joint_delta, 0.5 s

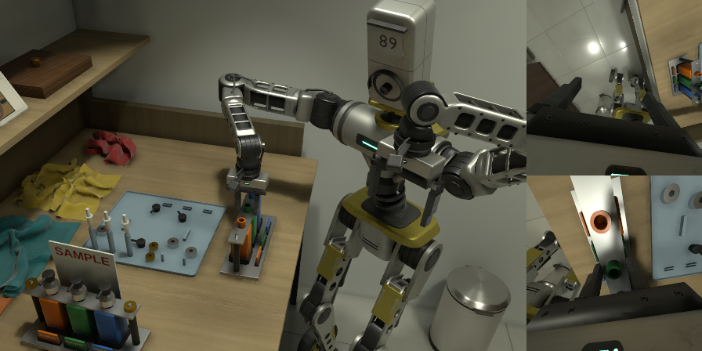R joints 98 64 -105 128 -91 82 27, 339 -235 136, 0 0 -100, 60 -80 0, 42. L joints 155 43 -123 94 -46 104 -137, 370 235 443, 0 0 -100, 0 -100 0, 110. Torso joints 435. Base. Camera 1058 590 977, -57 -61 -55, -74 67 4

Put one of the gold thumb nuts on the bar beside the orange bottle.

R503501503501503503500510 B500500500
